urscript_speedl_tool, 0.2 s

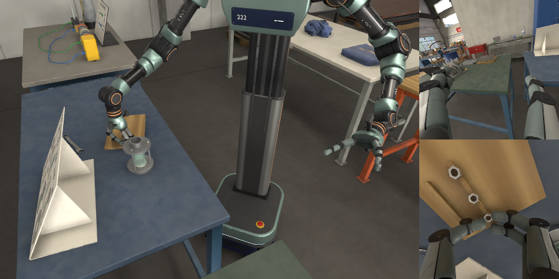R -391 790 1026, 0 100 0, 93 0 -36, 6, tips 0 -13 129, 12 11 131, -12 8 131. L 420 561 660, -71 7 -70, -66 28 69, 126, tips 0 75 145, 12 -74 147, -12 -74 147. Base. Camera 808, 0 60 80, 100 0 0

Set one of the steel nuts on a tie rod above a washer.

speedl(in_tool([0.000, 0.000, 0.000, 0.00, 0.00, 0.00]), a=5) # right
rq_move(255) # right
set_thumb([0.000, 0.000, 0.000]) # right
set_index([0.000, 0.000, 0.000]) # right
set_middle([0.000, 0.000, 0.000]) # right
speedl(in_tool([0.000, 0.000, 0.000, 0.00, 0.00, 0.00]), a=5) # left
rq_move(0) # left
set_thumb([0.000, 0.000, 0.000]) # left
set_index([0.000, 0.000, 0.000]) # left
set_middle([0.000, 0.000, 0.000]) # left
set_base([0.000, 0.000, 0.00])
